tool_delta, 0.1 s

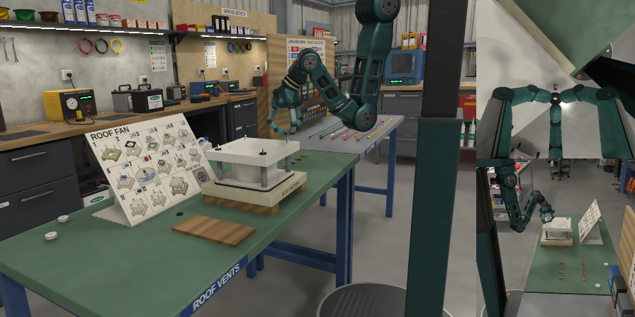R 150 233 1145, 1 100 0, 95 -1 -32, 16, tips 0 -16 136, 14 8 136, -14 8 136. Base. Camera 1233, -2 26 97, 100 6 0

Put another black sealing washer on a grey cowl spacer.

R500500502500500500486t500504497i493498496m507497495 B500500500
